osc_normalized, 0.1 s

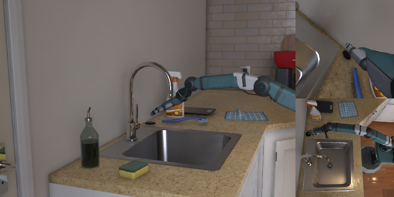R 842 -92 946, 7 -1 -100, 99 -13 7, 28, tips 55 104 74, 26 141 100, 4 153 102. Camera 186 1733 1387, 38 -91 -16, -92 -39 -1

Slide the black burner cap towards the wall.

[0.014, -0.004, -0.020, 0.000, 0.000, 0.000, 0.41, 0.000, 0.000, 0.000, 0.000, 0.000, 0.000, 0.000, 0.000, 0.000]
